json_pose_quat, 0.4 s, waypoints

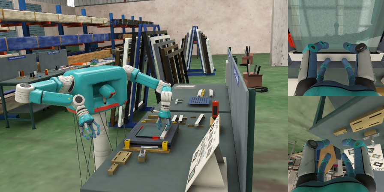R 443 -344 177, 58 -2 -81, 59 70 40, 44, tips 0 -29 123, 28 0 123, 0 29 123, -29 0 123. L 492 177 88, -10 -7 -99, -97 25 8, 50, tips 0 32 123, 32 0 123, 0 -31 122, -32 0 122. Base. Camera 1685 -1109 712, -71 67 -22, 69 72 -5
{"right": {"position": [0.443, -0.344, 0.177], "rotation": [0.284, 0.370, 0.878, 0.110], "gripper": 0.044, "thumb": [0.000, -0.029, 0.123], "index": [0.028, 0.000, 0.123], "middle": [0.000, 0.029, 0.123], "ring": [-0.029, 0.000, 0.123]}, "left": {"position": [0.492, 0.177, 0.088], "rotation": [0.063, 0.614, -0.787, -0.004], "gripper": 0.050, "thumb": [0.000, 0.032, 0.123], "index": [0.032, 0.000, 0.123], "middle": [0.000, -0.031, 0.122], "ring": [-0.032, 0.000, 0.122]}, "base": [0.000, 0.000, 0.000]}

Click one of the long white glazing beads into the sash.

{"right": {"position": [0.445, -0.343, 0.176], "rotation": [0.283, 0.370, 0.878, 0.110], "ring": [-0.028, 0.000, 0.123]}, "left": {"position": [0.491, 0.177, 0.073], "rotation": [0.070, 0.613, -0.787, -0.007], "gripper": 0.051, "thumb": [0.000, 0.033, 0.123], "middle": [0.000, -0.032, 0.124], "ring": [-0.032, 0.000, 0.124]}}
